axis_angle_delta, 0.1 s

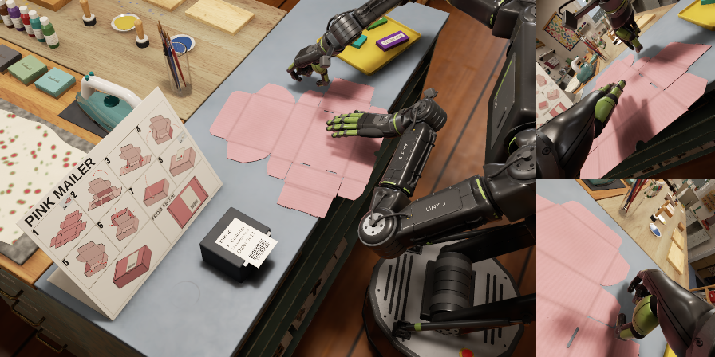R 559 -198 900, -10 -2 -99, 98 -15 -10, 27, tips 16 17 109, 16 75 108, 6 44 73, -10 40 65, -21 39 59. L 368 -31 886, 15 -2 -99, -96 22 -15, 29, tips 55 -104 74, 27 -144 97, 5 -153 102, -17 -145 98, -40 -123 85. Base. Camera 341 941 1955, 18 -59 -79, -96 -28 -1

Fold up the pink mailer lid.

right position: 2.8 0.6 0.0; rotation: 0.44 0.72 -0.53 0.9; gripper: 2.6; thumb: 0.0 -0.1 -0.2; index: 0.0 0.1 -0.1; middle: 0.0 0.0 0.1; ring: 0.0 0.0 0.1; little: 0.0 0.0 0.1
left position: -1.8 -3.4 -0.3; rotation: -0.34 -0.63 -0.70 2.9; gripper: 2.9; thumb: 0.1 0.0 0.0; index: 0.0 0.0 0.0; ring: 0.0 0.0 0.0
base: 0.0 0.0 0.0
